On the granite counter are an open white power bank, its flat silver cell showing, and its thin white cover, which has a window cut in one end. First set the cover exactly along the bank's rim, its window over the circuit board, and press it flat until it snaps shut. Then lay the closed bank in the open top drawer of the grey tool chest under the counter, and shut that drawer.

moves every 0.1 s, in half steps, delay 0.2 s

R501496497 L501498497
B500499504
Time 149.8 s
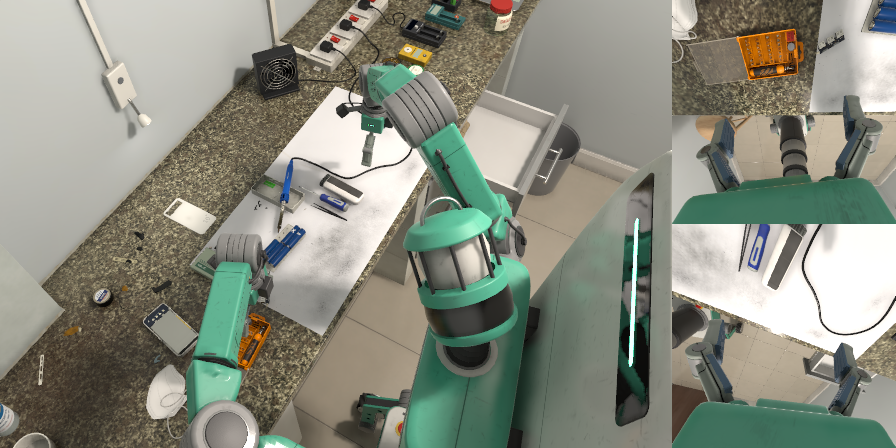C556 R521775491500600500533500595116e534675420 L452778382500600500532500595116e452718297

B499496513
B497491525
B495487538
B495483549
B494480558
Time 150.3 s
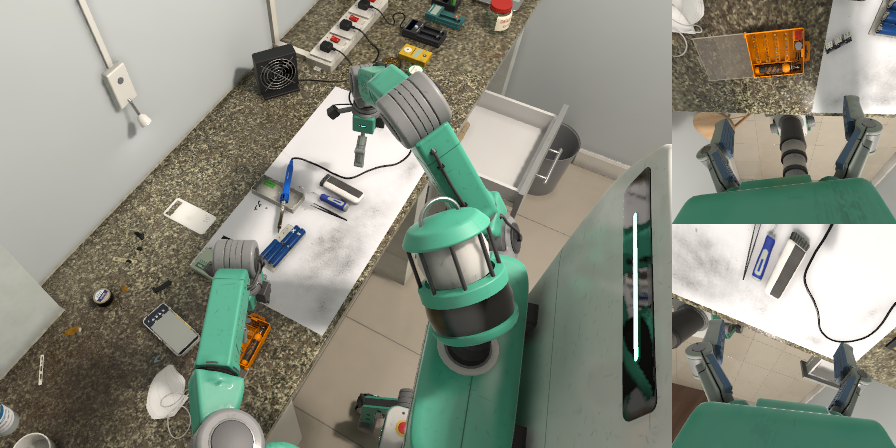C556 R509775491500600500524500597116e530675421 L450778375500600500524500597116e457718292

B494478566
B493476572
B493475575
B493475575
B494476573
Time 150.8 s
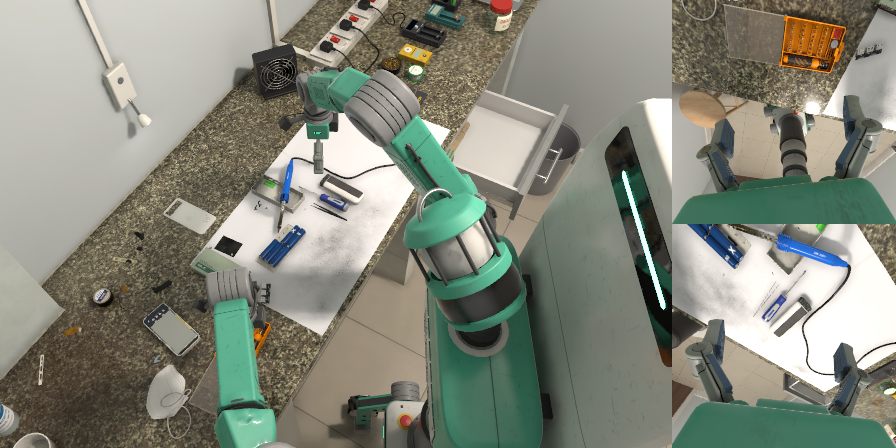C556 R480775485500600500501500600116e515675422 L449778359500600500500500600116e477718279

B494477570
B494478564
L503496497 B494481556
B495485546
B496489535
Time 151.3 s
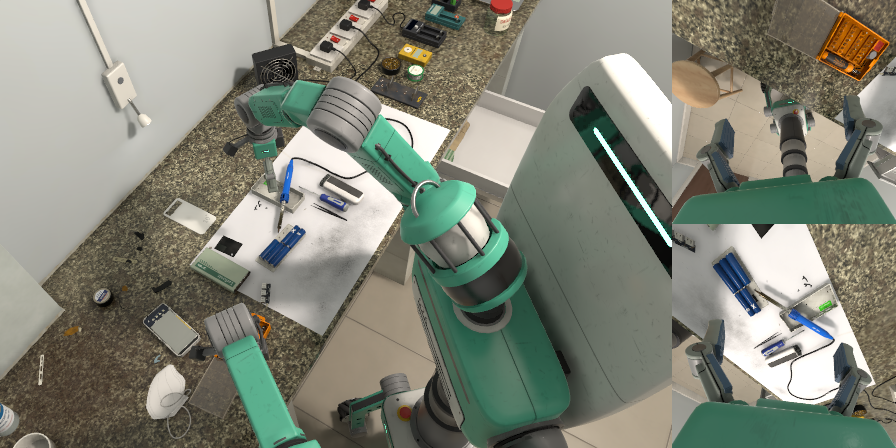C556 R448775470500600500474500597116e500675418 L453778341500600500474500596116e500718271

B498493523
B499497510
hold
hold
hold
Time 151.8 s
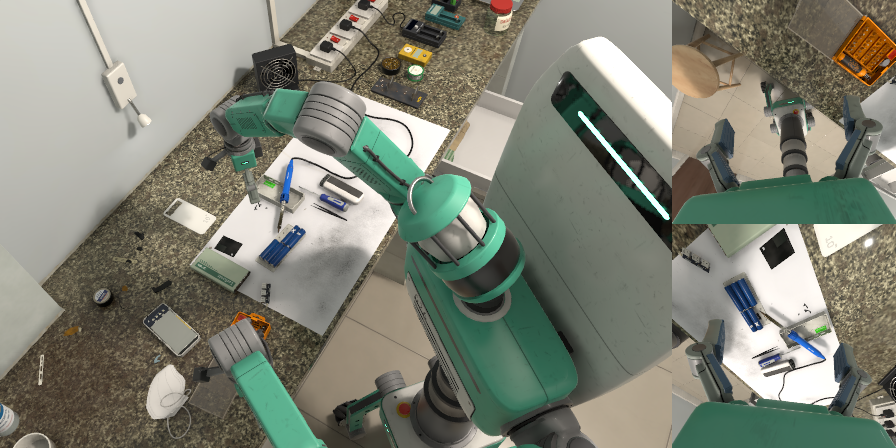C556 R442775465500600500468500595116e497675416 L454778336500600500468500595116e507718269

hold
hold
R488504502500508500497
R470514504500516500492
R450524507500526500500
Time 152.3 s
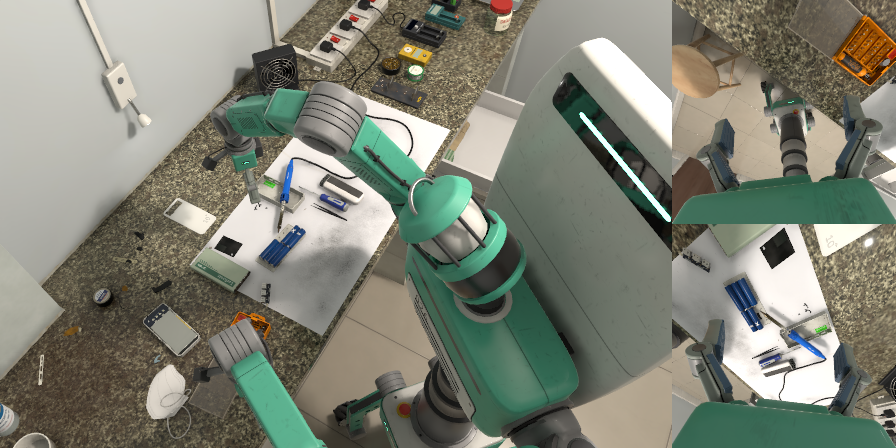C556 R441775465500600500471500596116e495675417 L454777336500600500468500595116e507718269

R438530509500532500486
R431532510500536500500
R429532510501538502494
R429532510501538502500e436564504
R431532510501536502494e438568505
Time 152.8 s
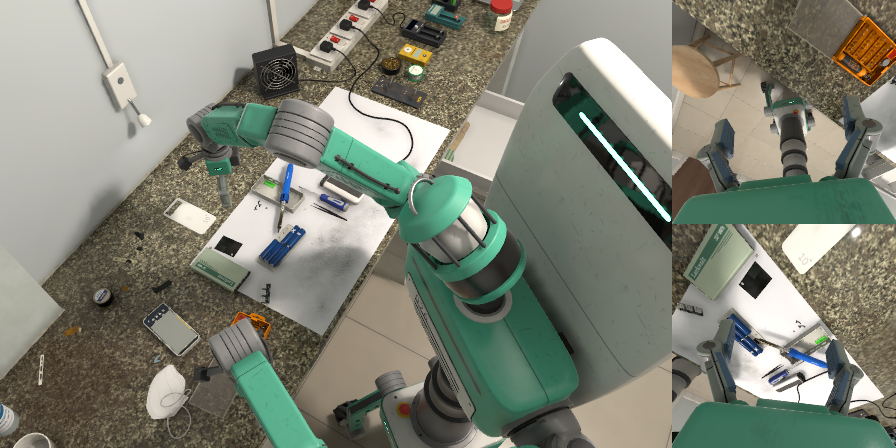C556 R424784468501600500500500600097e479687419 L454778337500600500468500595116e507718269

R438534509501536502500
R442534510501538502494
R448534508501538502500
R451536507501536502497
R454544508501530502500
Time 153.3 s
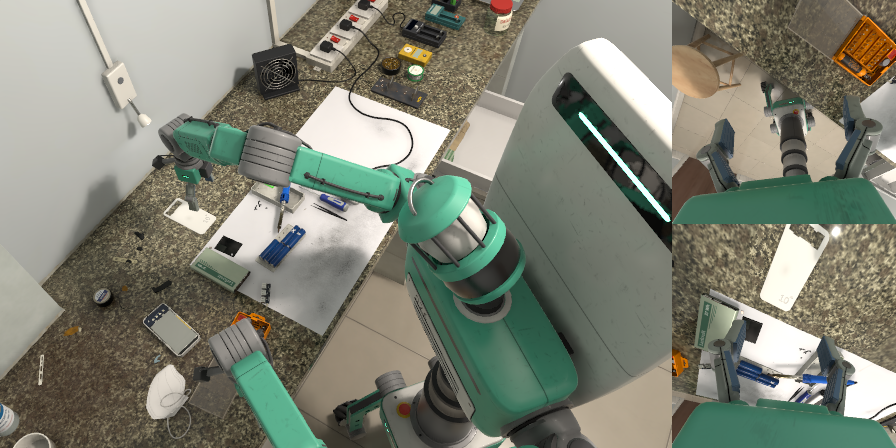C556 R406794471501600500535500594085e466704421 L454778337500600500468500595116e507718269

R454552508501524502500
R460566506501514502500
R467576503e468578522
R482564502e476564515
R496542499
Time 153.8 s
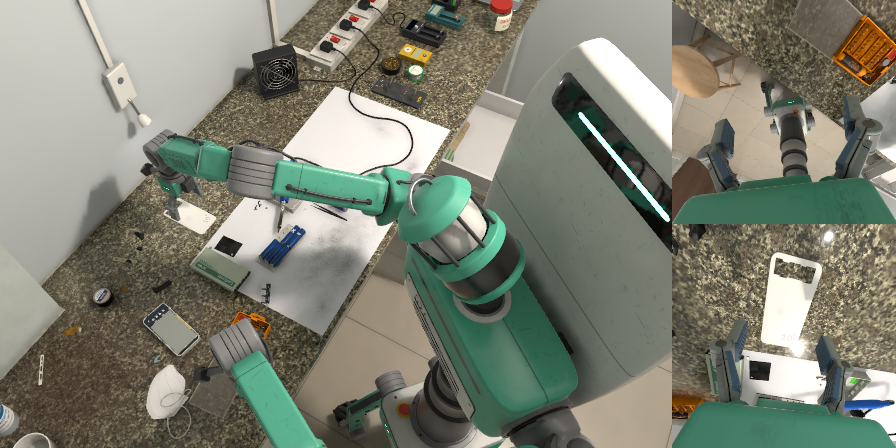C556 R394812473501600500552499585082e457722426 L454778336500600500468500595116e507718269

R504518499
hold
hold
hold
hold
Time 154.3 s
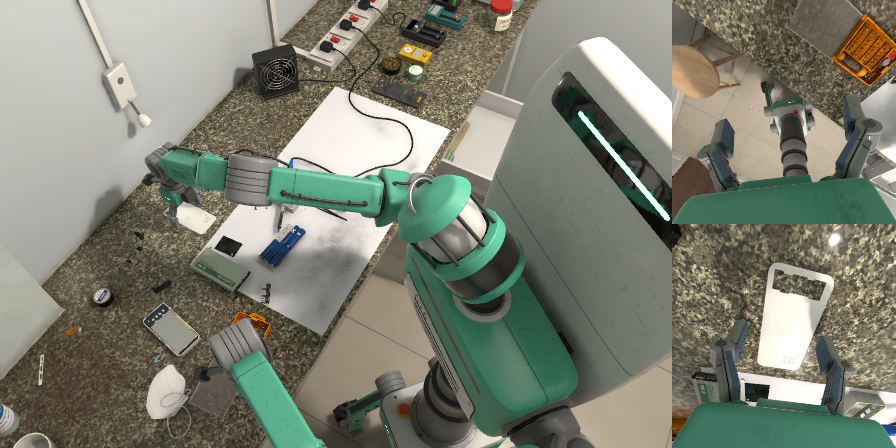C556 R393818473500600500552500586081e455726427 L454778336500600500468500595116e507718269

hold
R503494497
R505492496
R505492496
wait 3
R503498503
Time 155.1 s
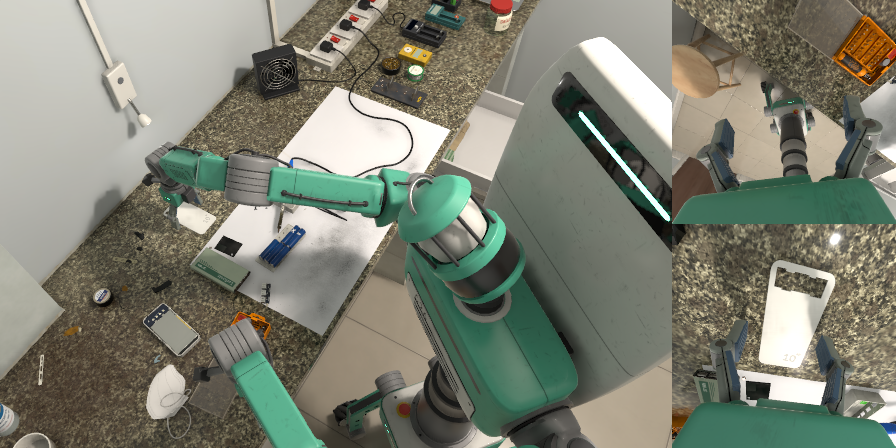C556 R393817473500600500552500586081e455725426 L454778336500600500468500595116e507718269

R502502506
R503504508
R502504506
R503504503
R502506499
R502506499
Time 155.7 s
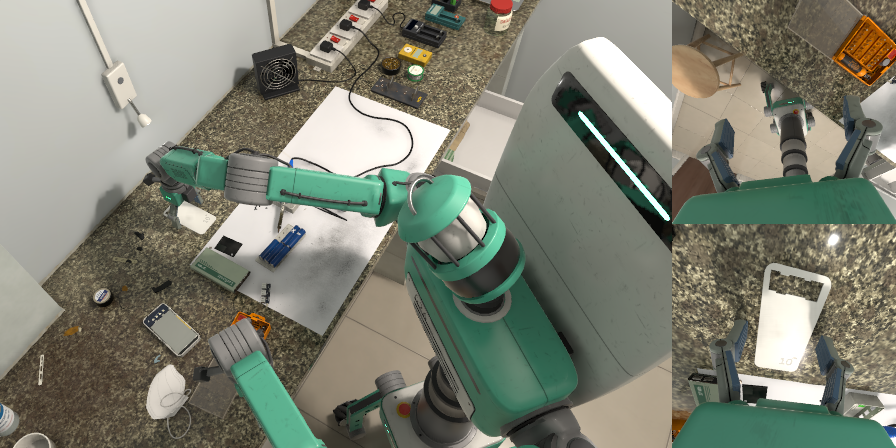C556 R393819474500600500551500586082e455727428 L454778336500600500468500595116e507718269

R502506499
R504504499
R504504499
R504504499
R502506499
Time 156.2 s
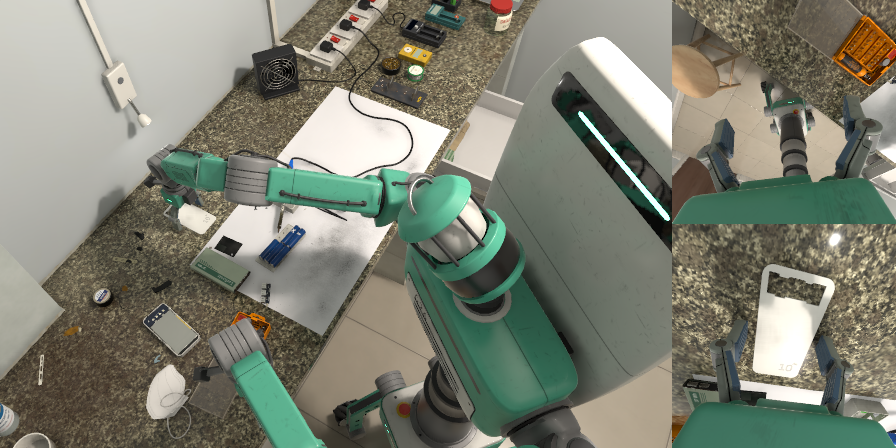C556 R393822474500600500552500586082e455728428 L454778336500600500468500595116e507718269

R502496499
hold
hold
R504496499
hold
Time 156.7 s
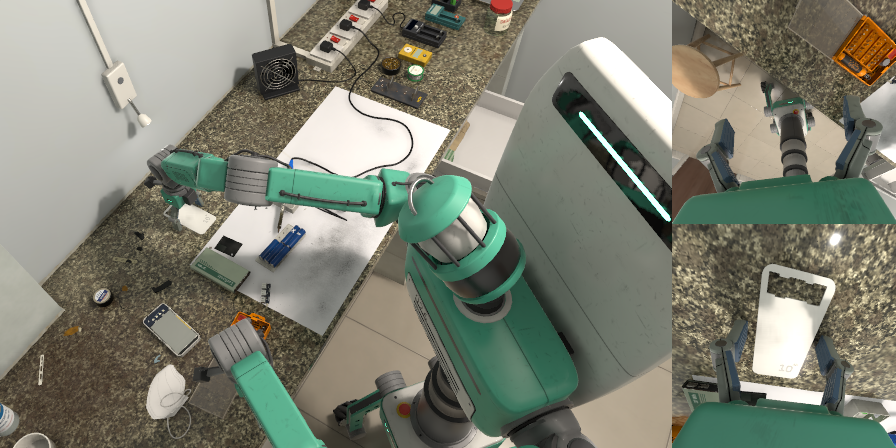C556 R393822474500600500551500586082e455728429 L454778336500600500468500595116e507718269

hold
hold
R504494499500500500490
R504494499500500500481
hold
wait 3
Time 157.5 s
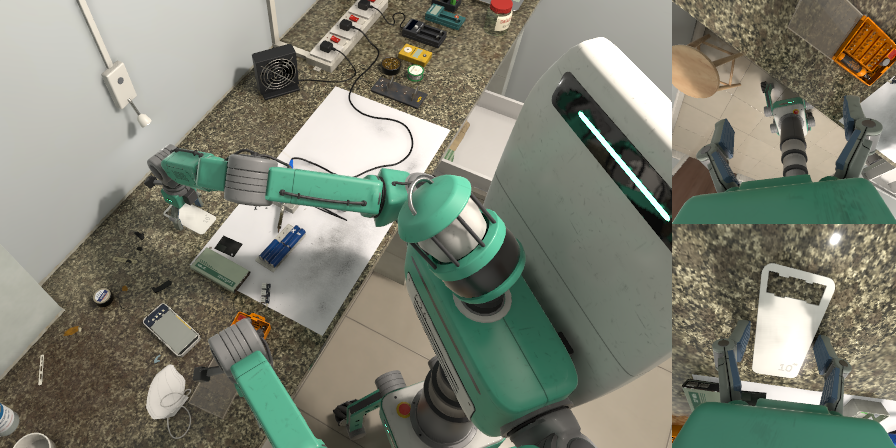C556 R393821474500600500552500586066e455728429 L454778336500600500468500595116e507718269

hold
R501498497500500500495
hold
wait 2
R504498499
hold
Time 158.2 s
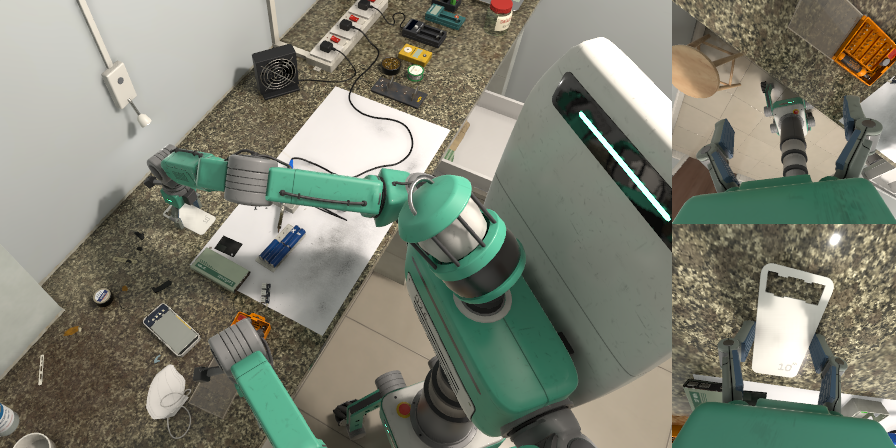C556 R393821474500600500552500586066e455728428 L454778336500600500468500595116e507718269

hold
R504478499
R503454497
R506430487
R511418471
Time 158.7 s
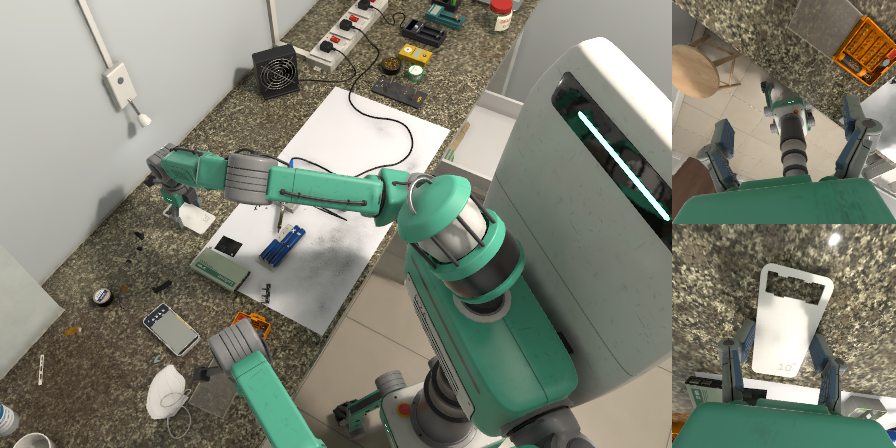C556 R393817474500600500552500586066e455725428 L454778337500600500468500595116e507718269

R517426447500504500500
R525444426499508498500e520466438
R528464412499510498500e521478427
R528480405500510500500e523482428
R529488403500510500500e524488430
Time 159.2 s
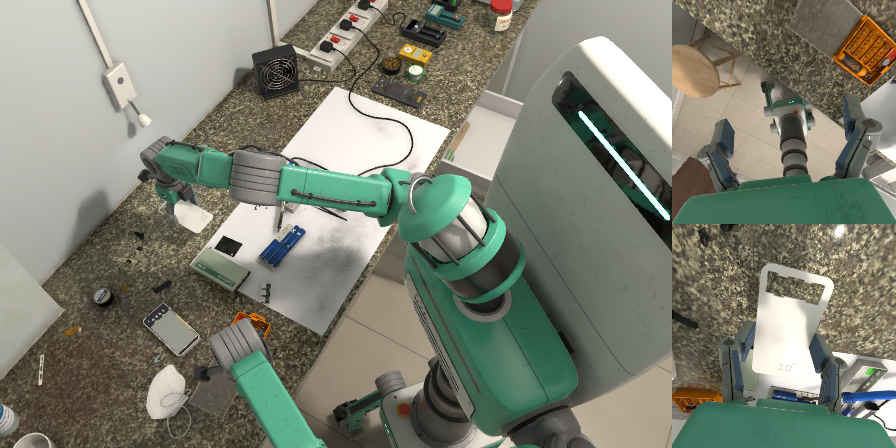C556 R398802459500600500556500583066e462712414 L454778336500600500468500595116e507718269

R528486405499508498500e528490431
R528488405499508498500e528494435
R528488405498510501500e530494436
R527488410498508501500e532492446
R526488419499508498500e529484468
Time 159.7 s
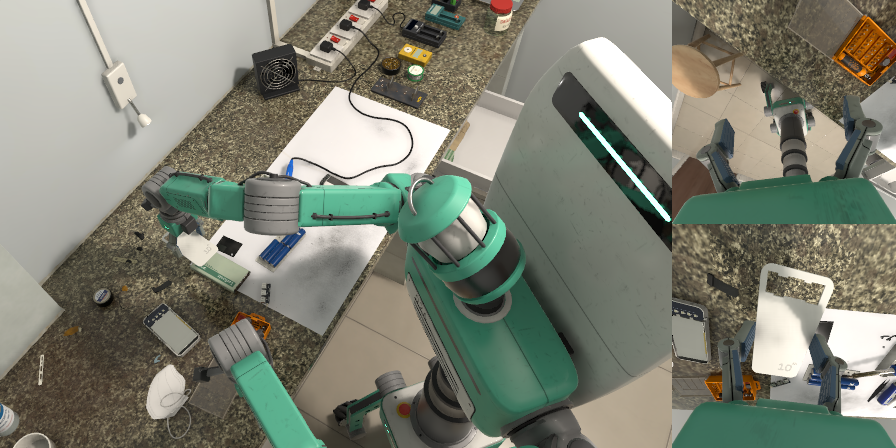C556 R405799430499600500564501577066e472707393 L454778336500600500468500595116e507718269

R519490440e520480491
R512492462500504500500e511484502
R508496480
R504496494
hold
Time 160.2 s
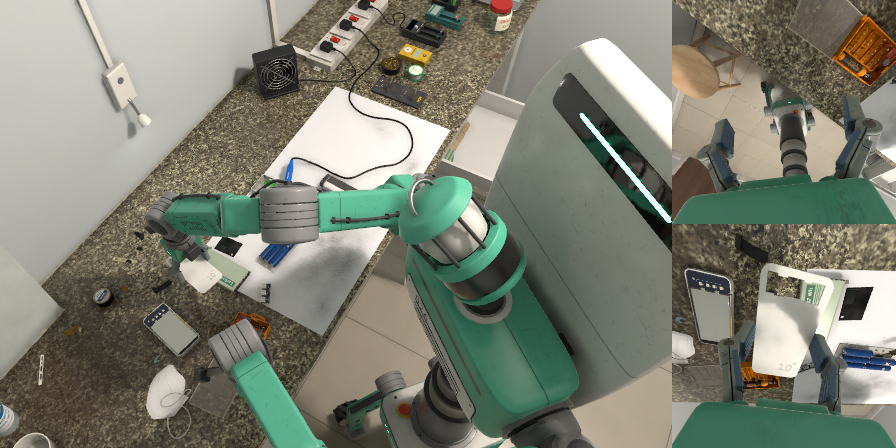C556 R409798418500600500567500575066e478702389 L454778336500600500468500595116e507718269

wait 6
R502496499
hold
hold
R494502483e490506508
R485508465e486508509
R475516447e483518506
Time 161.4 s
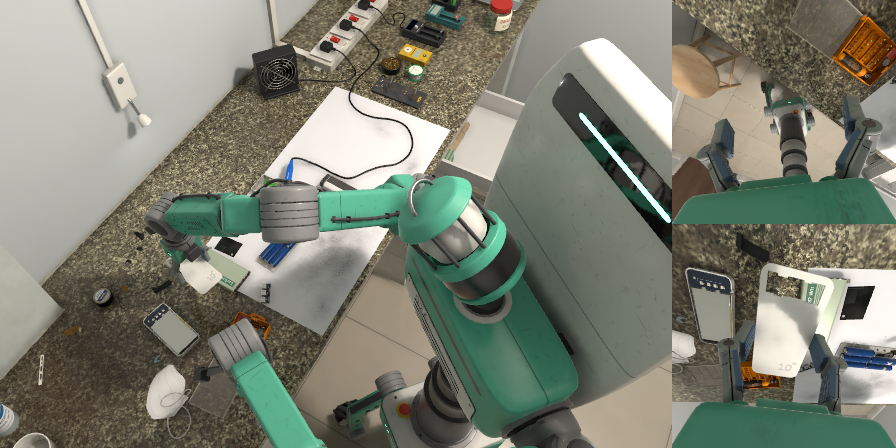C556 R408798417500600500567500575066e477702389 L454778336500600500468500595116e507718269

R467520431e478530499
R464522422
R463524420
R469530430
R474532445
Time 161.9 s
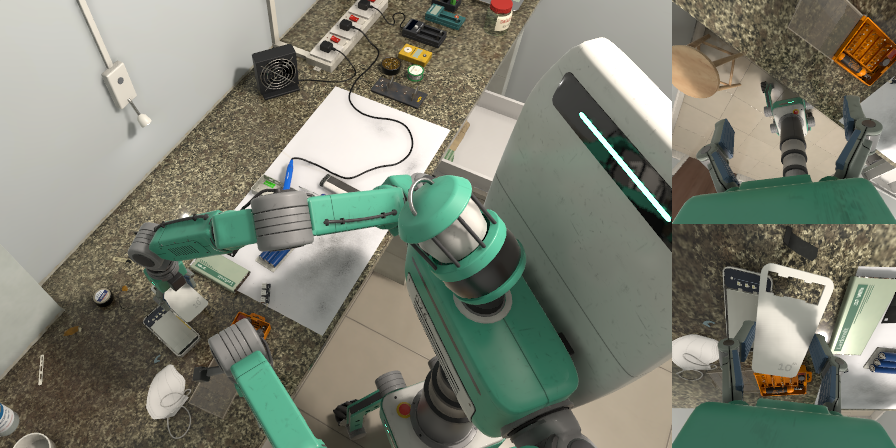C556 R398805399501600500567499575066e473710387 L454778336500600500468500595116e507718269

R484534461
R491536475
R496534489
R501526496
R502514499
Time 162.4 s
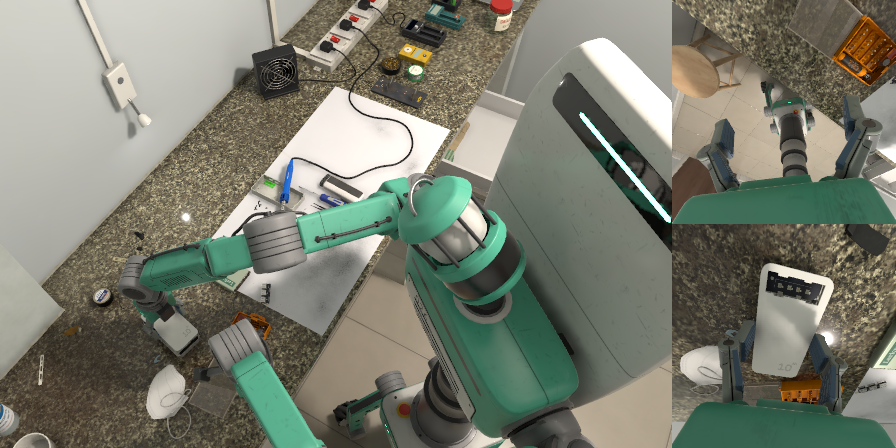C556 R393815390500600500567500575066e469721385 L454778336500600500468500595116e507718269

hold
hold
hold
R504498499
R506498498500498500511
R506498498
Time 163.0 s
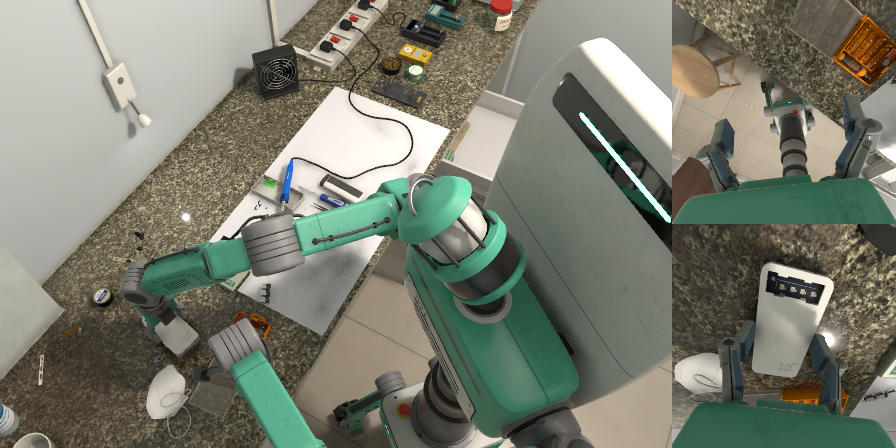C556 R393818390500600500567500575066e469722385 L454778336500600500468500595116e507718269

hold
hold
hold
R502486499
R502476499501500502460
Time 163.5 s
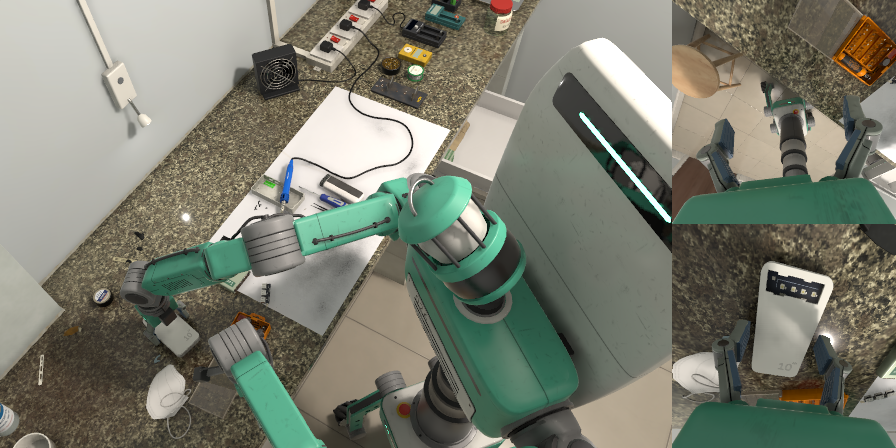C556 R394818389500600500566500575077e469722385 L454778336500600500468500595116e507718269

R504480499
hold
hold
hold
hold
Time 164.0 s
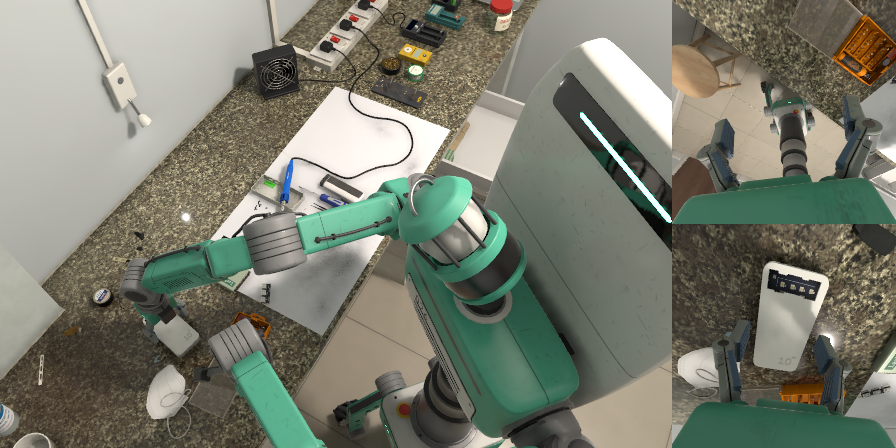C556 R394815389499600500566500575062e470720385 L454778336500600500468500595116e507718269

hold
hold
R502496499
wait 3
R504502499
R504508499
R502510499
R502510499
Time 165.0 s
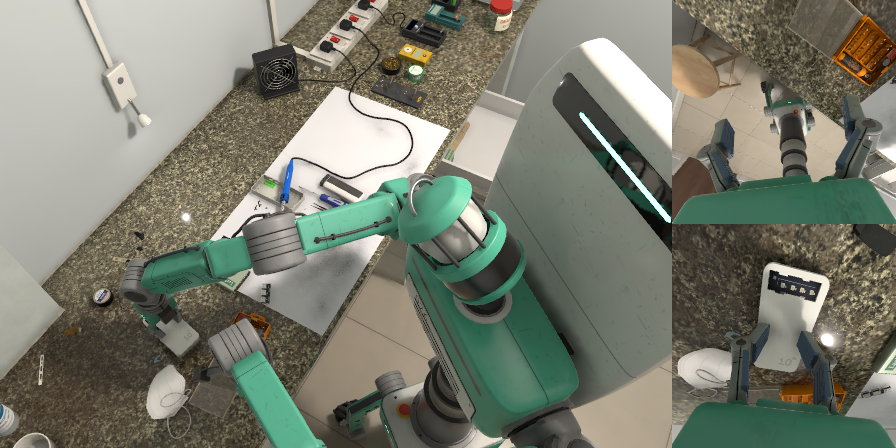C556 R394816389500600500566500575037e469721385 L454778336500600500468500595116e507718269

R503512501
R504518499
R502522499
R504524499
hold
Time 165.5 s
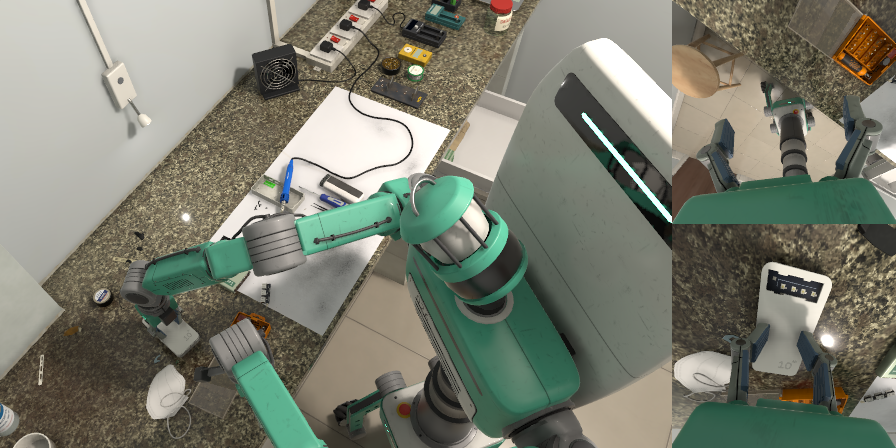C556 R394817389499600500566501575038e469722385 L455777336500600500468500595116e507718270

R502522499
hold
hold
R503498501499502496500
R503478501499502496540
R503476501497502499540
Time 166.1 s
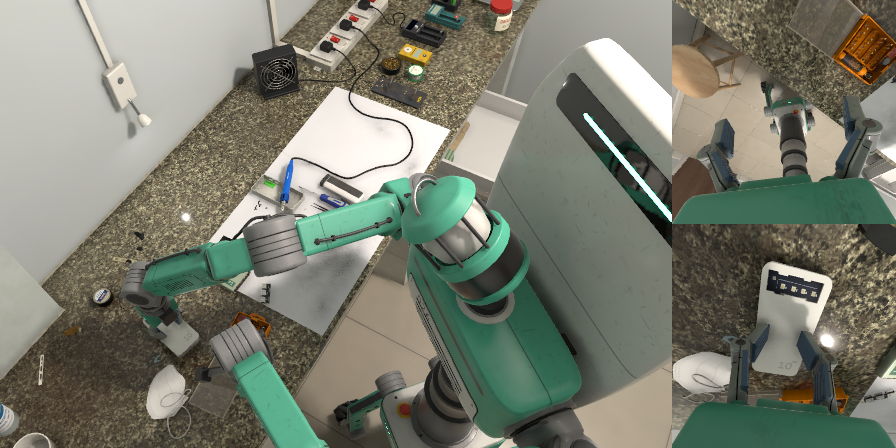C556 R394817389499600500566500575037e468722386 L455777336500600500468500595116e507718270

R504480499498500501540
R506492498500500500540
R504496499500500500540
R502496499500500500531
hold
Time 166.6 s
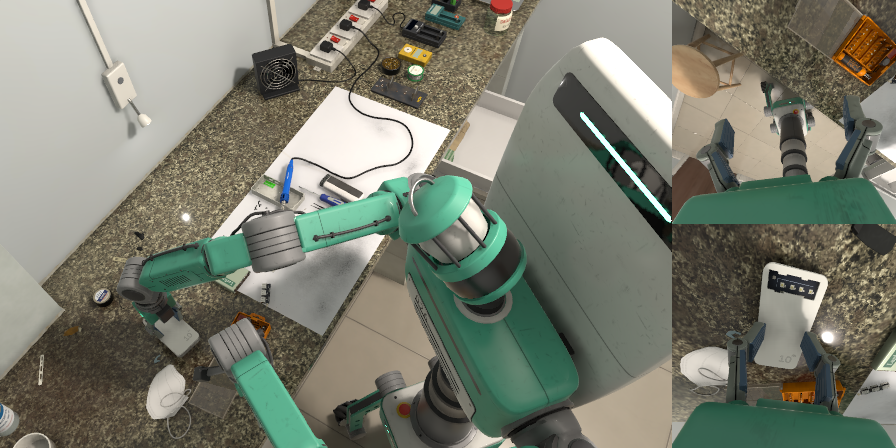C556 R394815389501600499567500575070e469720386 L454778336500600500468500595116e507718270

R504496501
hold
hold
R501512497501500502500
R501528497501500504500
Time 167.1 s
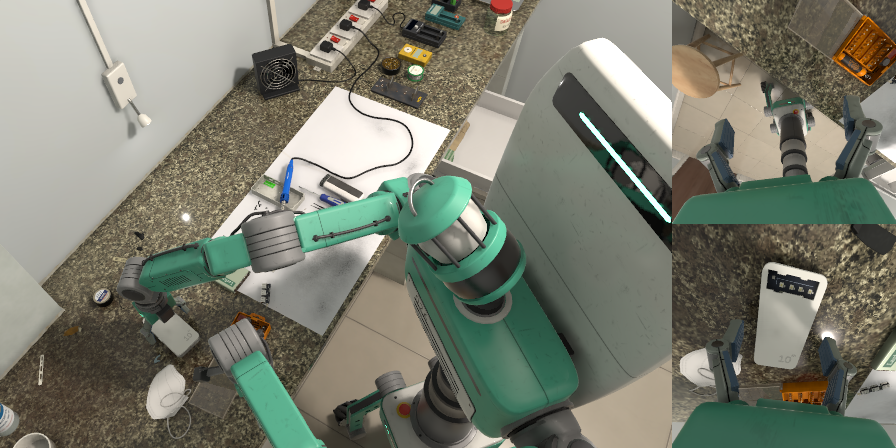C556 R394815390501600499567500575088e469720386 L454778336500600500468500595116e507718269

R502528499
R502514499
R504504499
hold
hold
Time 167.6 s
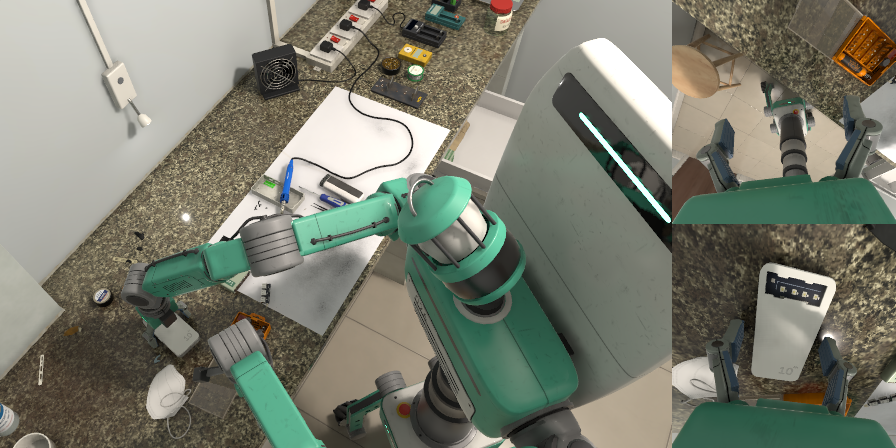C556 R393820389500600500567500575088e468723386 L454778336500600500468500595116e507718269

R503496501500500500474
hold
hold
hold
hold
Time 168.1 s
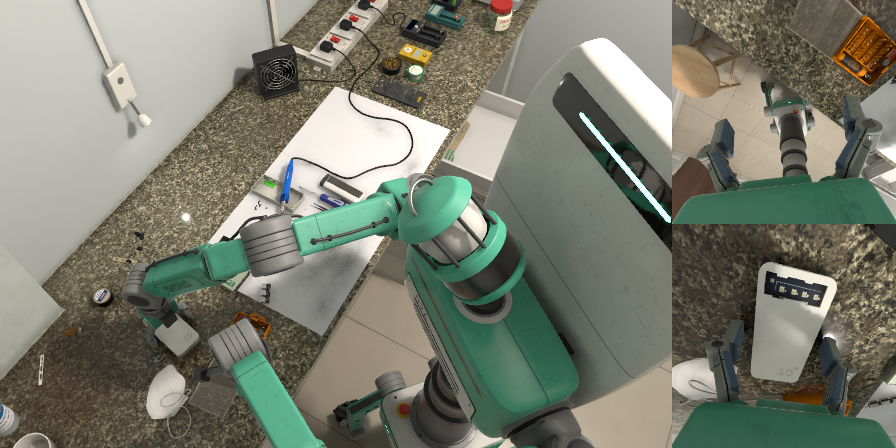C556 R393821390500600500567500575079e468723386 L454778336500600500468500595116e507718269

hold
hold
hold
R502474499501500502492
R502448499
R505420502
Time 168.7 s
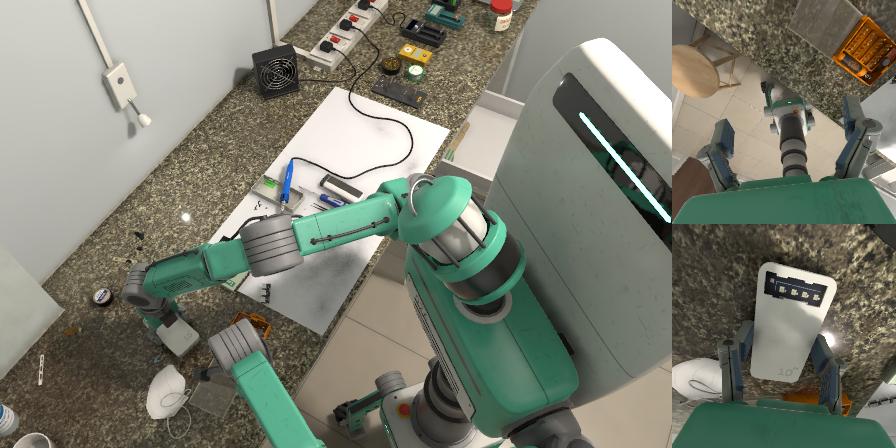C556 R393819390500600500567500575067e468722386 L454778336500600500468500595116e507718270

R508404512500498500500
R512408528500492500500e512448528
R517424543502484499500e508450535
R519444555502474499500e506458536
R521460560499466498500e503466537
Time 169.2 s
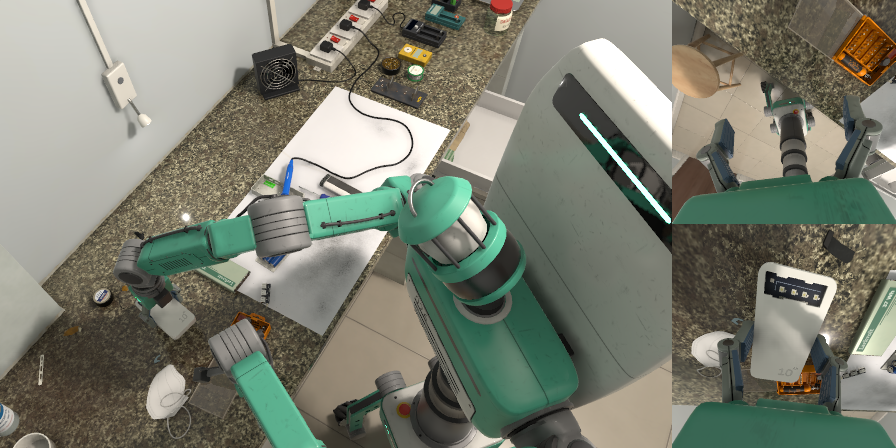C556 R395798395499600500562500579067e474707390 L454778336500600500468500595116e507718269

R524474568499464498500e501468544
R527480575500464500500e502468548
R528482579500464500500
R529482581502464499500
R528484579502464499500
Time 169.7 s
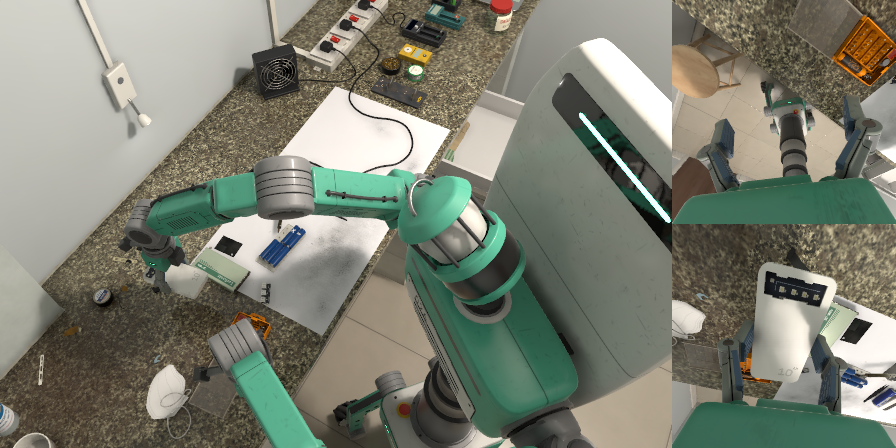C556 R402792415500600500532501595067e476696402 L454778336500600500468500595116e507718269

R530486578500464500500
R528488579501464502500
R529488581503464501500
R528488579502464499500
R528488579500464500500
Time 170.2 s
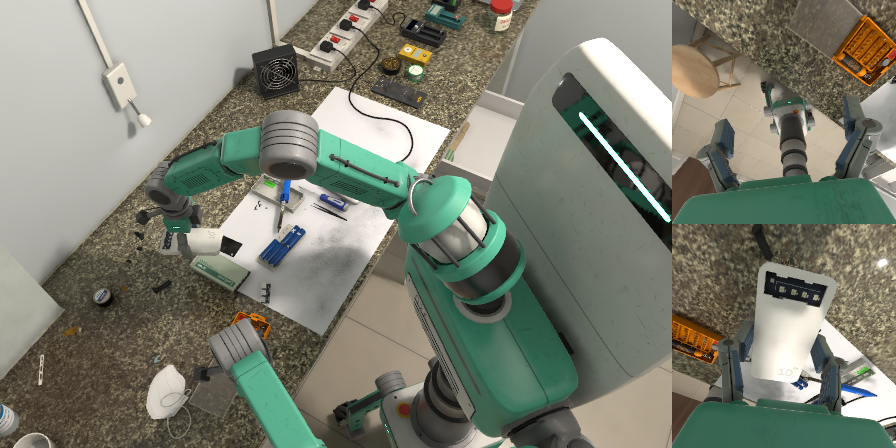C556 R409790437499600500498500600067e479688419 L454778337500600500468500595116e507718269

R528490579500464500500
R528492579502466499500e504496558
R528494579502466499500e503500550
R528494579502464499500e507502555
R528492579500464500500e510502564
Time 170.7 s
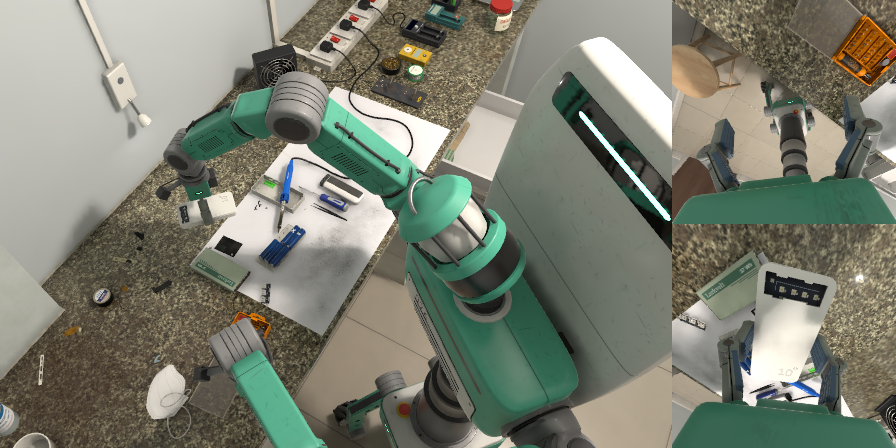C556 R416789460500600500465500594067e482684437 L454778337500600500468500595116e507718269

R529492581500464500500
R527494577501466502500
R525496570503468501500
R518494551502476499500
R513492531500484500500
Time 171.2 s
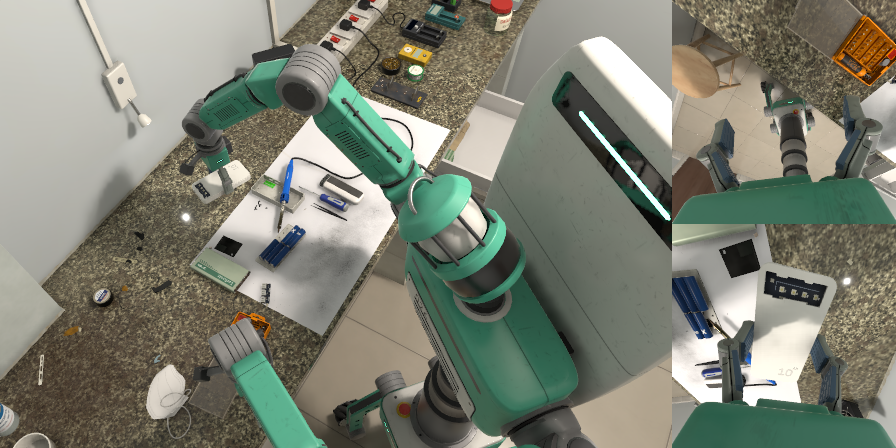C556 R423789481499600500436499577067e488684454 L454778337500600500468500595116e507718269

R507494514
hold
R504494499502500499500
hold
hold
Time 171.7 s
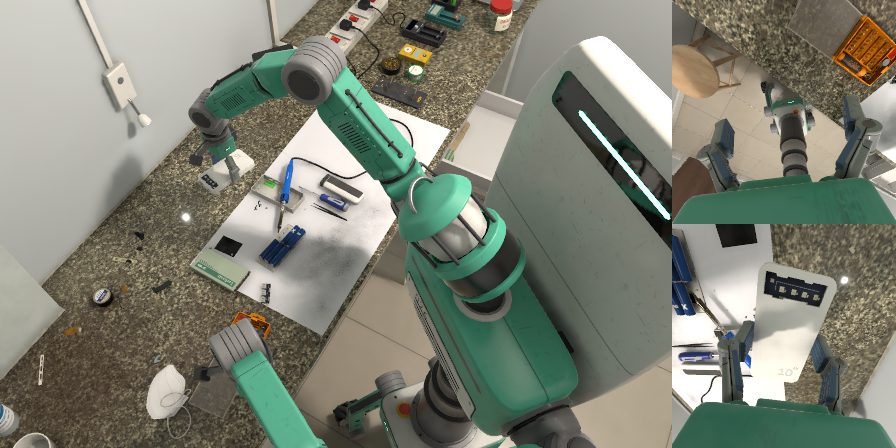C556 R424788486500600501431499572067e489684458 L454778336500600500468500595116e507718269

hold
B499500497
B495499489
B489497479
B483496469
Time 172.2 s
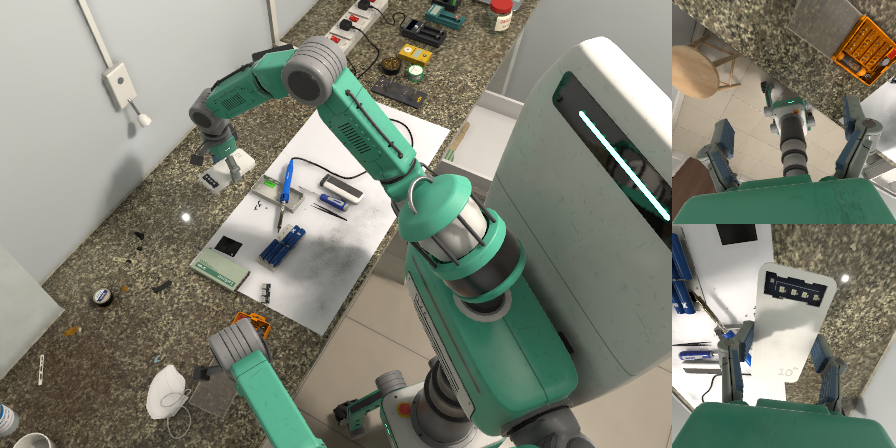C556 R426788488500600501432500573067e491684459 L454778338500600500470500595116e506718270

B478495459
B473494449
B469494441
B466494435
B463494429
